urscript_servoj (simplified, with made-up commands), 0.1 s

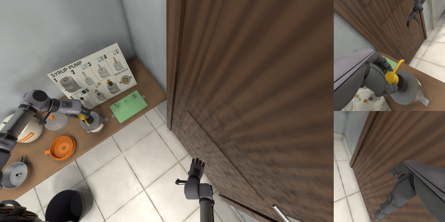R joints -23 -5 77 147 19 -152, 251 -146 689, -1 -10 -99, 100 -10 0, 96, tips 15 -12 123, 26 105 124, 5 106 125, -16 106 122, -40 102 103. L joints -8 58 84 96 -69 -81, 360 516 950, 0 0 -100, -42 91 0, 31, tips 15 -21 125, 22 -67 126, 5 -67 125, -12 -43 56, -28 -41 51. Torso joints 618. Base. Camera 214 14 1705, 35 9 -93, 24 -97 0
right: servoj([-0.4062, -0.0825, 1.3493, 2.5701, 0.3391, -2.6516])
right: rq_move(0)
right: set_thumb([0.015, -0.012, 0.123])
right: set_index([0.026, 0.105, 0.124])
right: set_middle([0.005, 0.106, 0.125])
right: set_ring([-0.016, 0.106, 0.122])
right: set_little([-0.040, 0.102, 0.103])
left: servoj([-0.1392, 1.0157, 1.4695, 1.6767, -1.2095, -1.4063])
left: rq_move(171)
left: set_thumb([0.015, -0.021, 0.125])
left: set_index([0.022, -0.067, 0.126])
left: set_middle([0.005, -0.067, 0.125])
left: set_ring([-0.012, -0.043, 0.056])
left: set_little([-0.028, -0.041, 0.051])
set_torso([0.618])
set_base([0.000, 0.000, 0.0000])

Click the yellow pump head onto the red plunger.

right: servoj([-0.4073, -0.0822, 1.3506, 2.5713, 0.3395, -2.6526])
left: servoj([-0.1387, 1.0131, 1.4671, 1.6753, -1.2109, -1.4086])
left: rq_move(166)
left: set_thumb([0.015, -0.020, 0.125])
left: set_index([0.022, -0.070, 0.126])
left: set_middle([0.005, -0.069, 0.125])
left: set_ring([-0.012, -0.042, 0.056])
set_base([0.000, 0.000, 0.0003])
